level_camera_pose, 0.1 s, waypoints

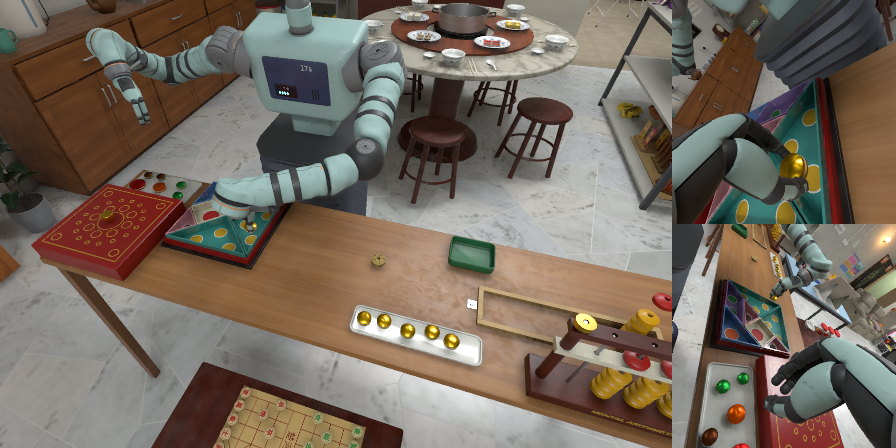R -551 506 954, 0 100 1, 54 1 -84, 12, tips 13 27 104, 18 52 105, 3 52 105. L -226 653 669, 1 100 1, 26 0 -96, 16, tips 13 -20 105, 12 -59 105, 5 -37 55. Base. Camera 727, -1 70 72, 100 1 0
R362627488500600501554501416012t500500500i500500500m500500500 L444663417501600501526500404016t500500500i500500500m500500500 B500500500

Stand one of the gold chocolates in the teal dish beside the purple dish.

R363626488500600501554501416013m500499500 L441667419501600501521500402001t500493498i501507498
